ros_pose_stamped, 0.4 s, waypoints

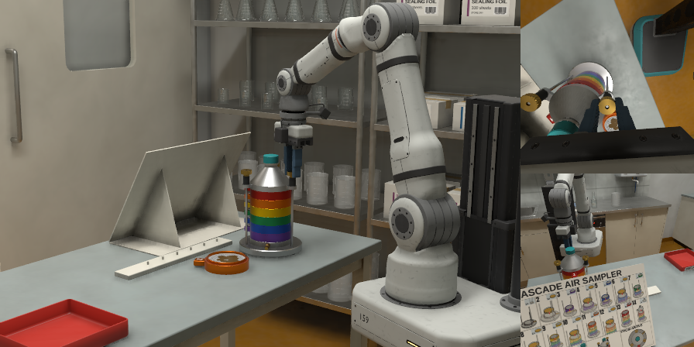R 74 -470 216, 0 0 -100, 1 100 0, 25. Base. Camera 1144 1181 621, -50 -84 -20, -86 51 0
pose: {position: {x: 0.0742, y: -0.4702, z: 0.2162}, orientation: {x: 0.006, y: 1.000, z: -0.001, w: 0.002}}
gripper: {position: 0.0248}
base: {forward: 0.0000, left: 0.0000, turn_left: 0.000}

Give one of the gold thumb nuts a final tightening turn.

pose: {position: {x: 0.0742, y: -0.4705, z: 0.2161}, orientation: {x: -0.001, y: 1.000, z: -0.001, w: 0.002}}
gripper: {position: 0.0002}
base: {forward: -0.0001, left: 0.0000, turn_left: 0.000}
